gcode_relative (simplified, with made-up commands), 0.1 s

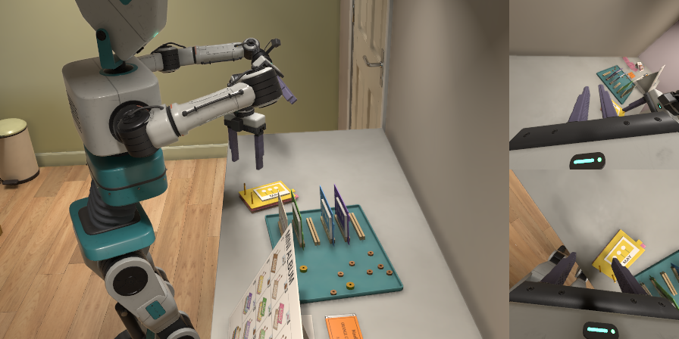R 412 -24 927, 0 0 -100, 44 -90 0, 87. L 636 94 1050, 12 -88 -46, -67 -41 61, 22. Base. Camera -197 -1456 1761, 35 80 -49, 90 -43 -6

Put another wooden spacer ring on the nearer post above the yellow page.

T1 G91 G1 X15.8 Y-14.1 Z10.2 A0.0 B0.0 C-2.0 S54.8
